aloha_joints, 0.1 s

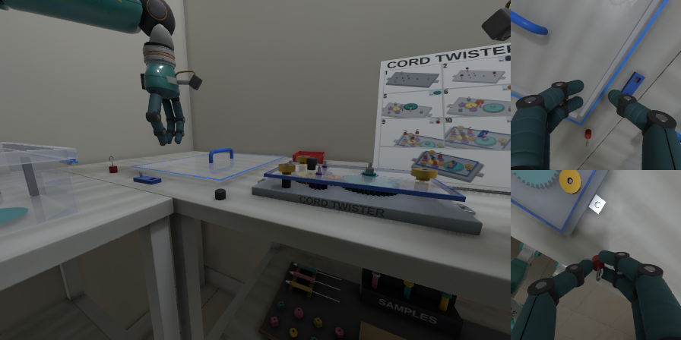R joints 149 69 -100 122 114 -78 131, 422 -122 91, 0 -1 -100, 61 -79 1, 5, tips 0 -11 145, 12 11 146, -12 10 147. L joints 98 109 -57 111 -74 91 -123, 448 417 86, 1 0 -100, -89 -46 -1, 30, tips 0 24 146, 12 -23 147, -12 -23 147. Torso joints 303. Base. Head 28 12. Camera 168 44 98, 86 46 -21, 47 -88 0
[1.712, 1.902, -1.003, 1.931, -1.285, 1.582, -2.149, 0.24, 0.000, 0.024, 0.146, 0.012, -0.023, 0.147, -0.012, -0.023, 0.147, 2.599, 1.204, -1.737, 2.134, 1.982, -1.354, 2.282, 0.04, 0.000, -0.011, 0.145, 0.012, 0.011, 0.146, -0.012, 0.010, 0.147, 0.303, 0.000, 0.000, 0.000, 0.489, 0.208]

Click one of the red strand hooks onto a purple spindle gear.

[1.669, 2.033, -1.053, 1.886, -1.239, 1.529, -2.200, 0.24, 0.000, 0.024, 0.146, 0.012, -0.023, 0.147, -0.012, -0.023, 0.147, 2.592, 1.017, -1.703, 2.018, 1.998, -1.326, 2.283, 0.00, 0.000, -0.004, 0.142, 0.012, 0.005, 0.144, -0.012, 0.003, 0.144, 0.303, 0.000, 0.000, 0.000, 0.489, 0.208]
